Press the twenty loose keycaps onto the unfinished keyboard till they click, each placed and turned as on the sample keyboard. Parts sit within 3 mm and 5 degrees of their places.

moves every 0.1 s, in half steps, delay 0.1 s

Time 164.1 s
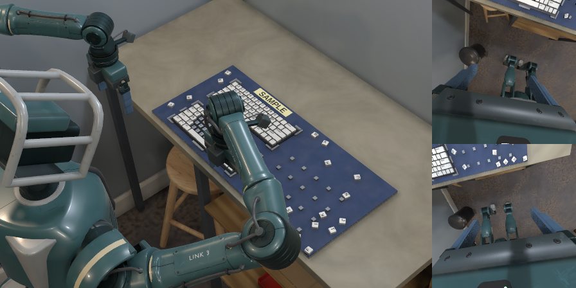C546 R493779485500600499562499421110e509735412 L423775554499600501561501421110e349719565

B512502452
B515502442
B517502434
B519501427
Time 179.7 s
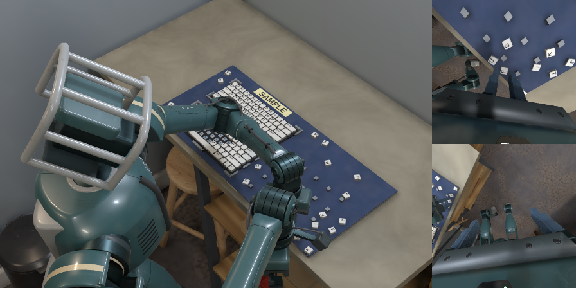C546 R512780424500600500495500400110e477735358 L524842500500600501596501472022e486803563

L500508500
hold
hold
L500500500500500500491
hold
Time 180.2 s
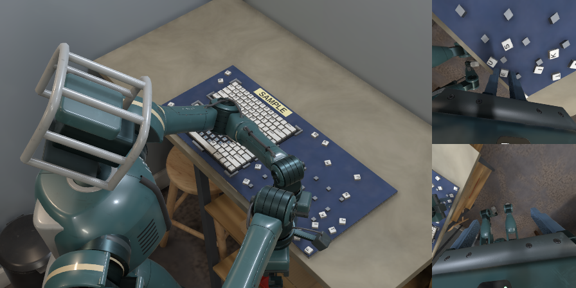C546 R512780424500600500495500400110e477735358 L524844500500600501596501472022e486803563

hold
L500500500500500500496
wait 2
L500486500
L497472503500502500500e508476509
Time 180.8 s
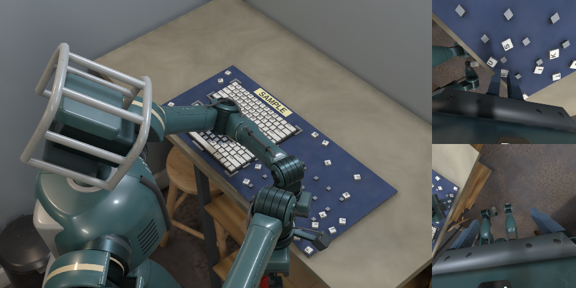C546 R512780424500600500495500400110e477735358 L524843500500600501596501472015e486803563

L486472525500516500500e497460534
L472482555500534500500e474462559
L454486585500552500500e443464583
L444484607500566500500
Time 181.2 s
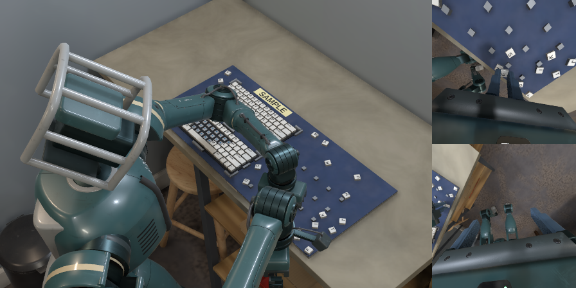C546 R512780424500600500495500400110e477735358 L519838510500600501587500452015e481796574

L439486616500572500500
L437490617502574501500
L437492617502574501500
L437494617502576501500
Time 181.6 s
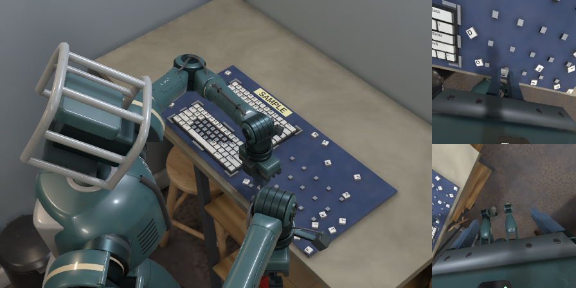C546 R512780424500600500495500400110e477735358 L506836534500600501551501414015e459782593

L437496617500576500500
L439498619500574500500
L439502619502574501500
L439504619502576501500
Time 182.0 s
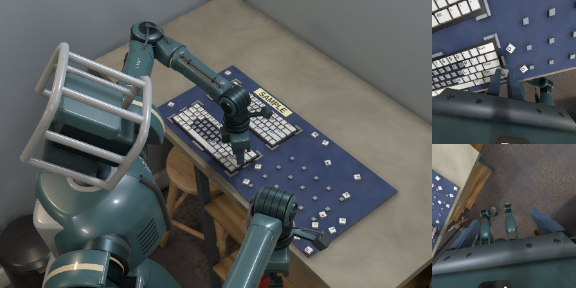C546 R512780424500600500495500400110e477735358 L493836559500600500500500400015e433759599

L439508619500576500500
L438510620501574498500e423426474
L438512620501574498500
L440514614502574501500
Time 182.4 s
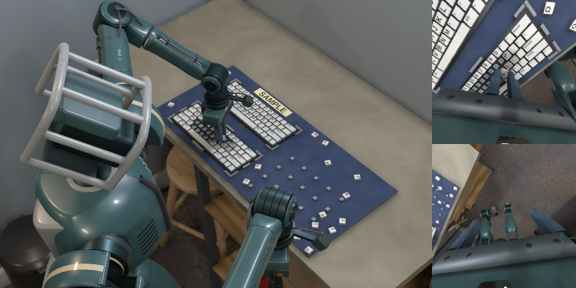C546 R512780424500600500495500400110e477735358 L479838583500600500449500414015e417743594

L450514596502564501500
L461512574502548501500
L477508546502530501500
L488504524500516500500
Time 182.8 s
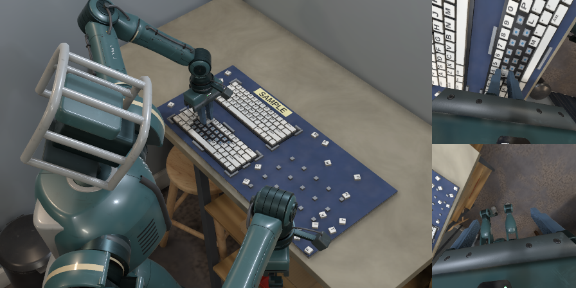C546 R512779424500600500495500400110e477735358 L471840599499600500423499437015e412740592

L495502509500508500500
hold
hold
hold
L500506500
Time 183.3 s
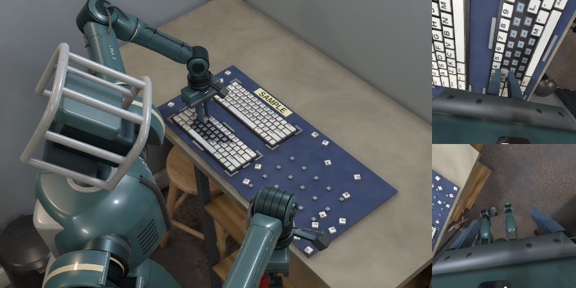C546 R512780424500600500495500400110e477735358 L470840601499600500420499439015e412740592

L500512500
L499512502
L499506502500500500510
L502500501501500498506
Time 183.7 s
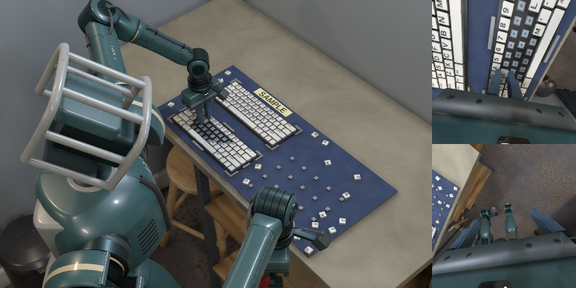C546 R512780424500600500495500400110e477735358 L470842601499600500420499440016e413740592

hold
L500500500
L500500500
L500496500
L500494500
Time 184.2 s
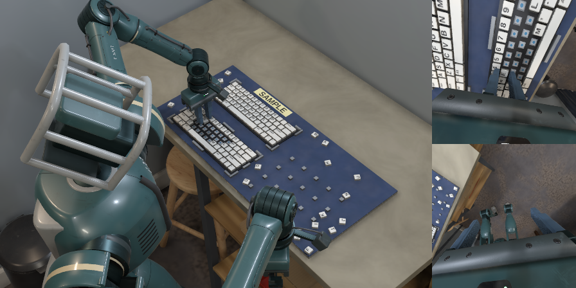C546 R512780424500600500495500400110e477735358 L470842601500600500420500439021e412740592

hold
L500498500
hold
hold
L500500500500500500479
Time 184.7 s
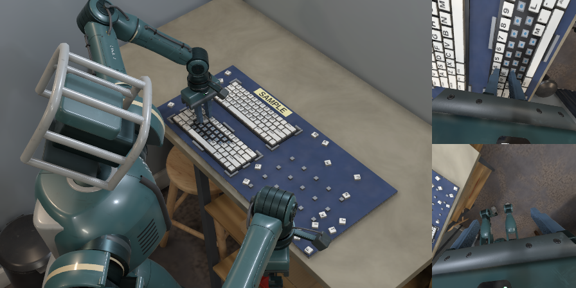C546 R512780424500600500495500400110e477735358 L470841601500600500420500440021e412740592

hold
hold
hold
hold
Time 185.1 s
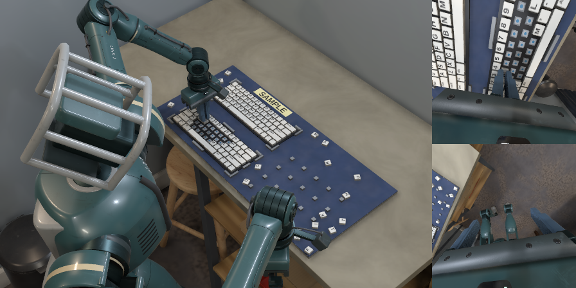C546 R512780424500600500495500400110e477735358 L470841601500600500420500440000e412740592

hold
L500502500
L501506498
L501512498
L501514498
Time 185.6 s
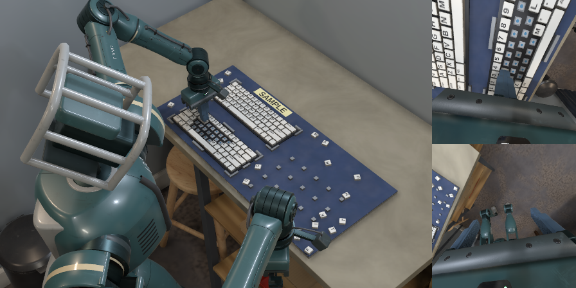C546 R512780424500600500495500400110e477735358 L470842601500600500420500440000e413740592

L500516500
L500516500499500502500
L500516500
hold
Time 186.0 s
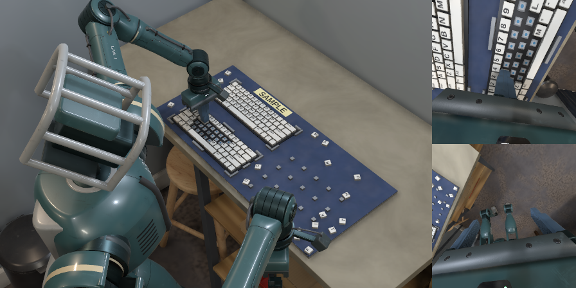C546 R512780424500600500495500400110e477735358 L470843601499600500420500439000e413741593

hold
L500498500
L500482506500496500524
L508472531500480500500
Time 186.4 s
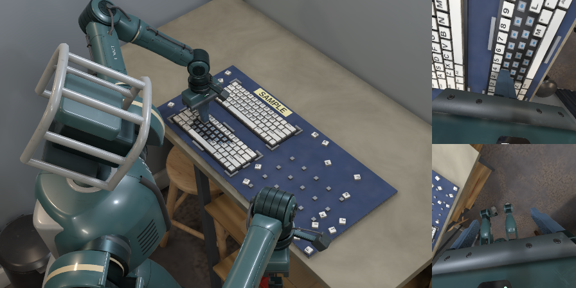C546 R512780424500600499495499400110e477735358 L470842601499600500421499439003e413740592

L515470560500462500500
L526480596500440500500
L533488622500422500500
L537498633500414500500
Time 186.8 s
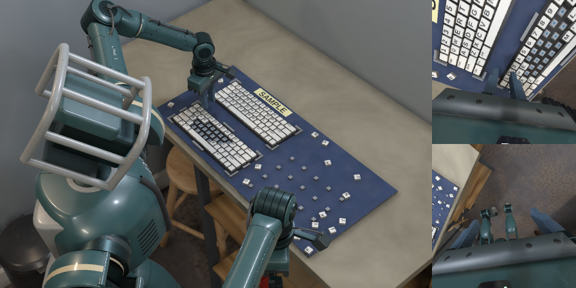C546 R512779424500600500495500400110e477735358 L475837619499600500451499413024e416744594

L536510630500416500500
L530518610502430501500
L523520585502446501500
L513516553503466500500
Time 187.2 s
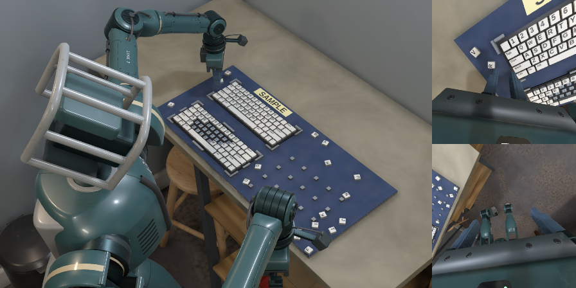C546 R512780424500600500495500400110e477735358 L481839642499600499501499400024e429756598

L507510529503482500500
hold
L500502503
hold
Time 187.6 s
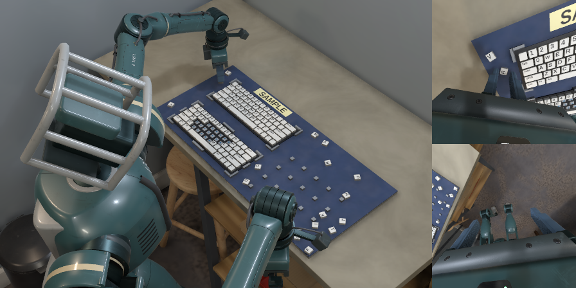C546 R512780424500600500495500400110e477735358 L482841645499600500509500400024e431758599

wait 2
L500512500
L500520500
L500518500
L500508500
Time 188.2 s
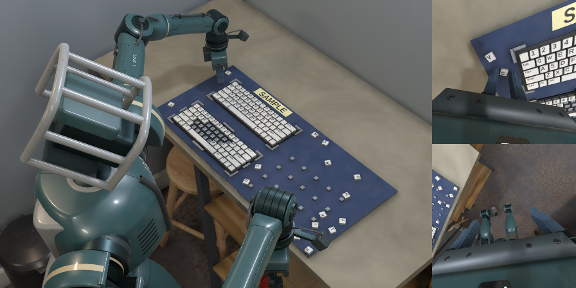C546 R512780424500600500495500400110e477735358 L482843646499600500508500400024e432759599

hold
hold
L500502500500500500489
hold
hold
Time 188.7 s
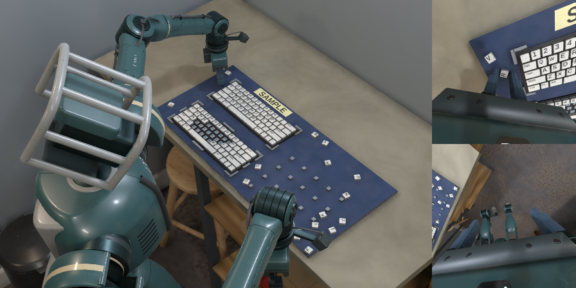C546 R512780424500600500495500400110e477735358 L482844646499600500508500400019e432759599

hold
L500500500500500500496
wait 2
L500484500
L501470496500502500500
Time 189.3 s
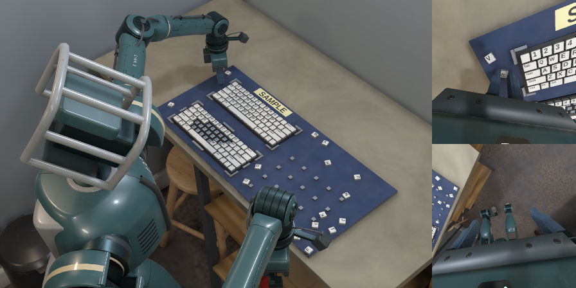C546 R512780424500600500495499400110e477735358 L482843646499600500508500400015e432759599

L497466476500514500500
L490474450500530500500
L485480419500546500500
L480482399498558499500e445452485
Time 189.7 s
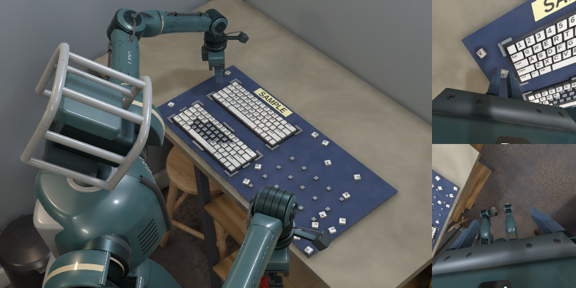C546 R512780424500600499495499400110e477735358 L481837636499600501489501401015e425751597

L480488391497566500500e445458482
L479498388499566502500
L479508388499566502500
L480514391499564502500
